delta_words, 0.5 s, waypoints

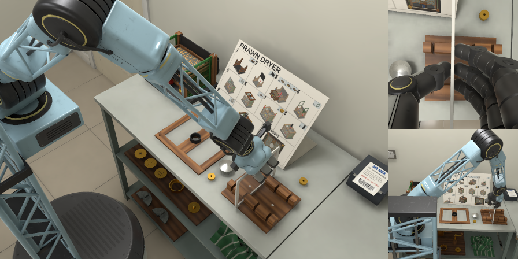R 201 923 684, 38 88 28, 65 -4 -76, 0, tips 0 -13 175, 30 8 177, 0 9 177, -30 10 178. Camera 1066, 0 74 67, 100 0 0

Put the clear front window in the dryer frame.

R left 11 up 64 away 17 tipaway 1 cw 1 tipleft 1t500524487i500488495m500487494r500484493
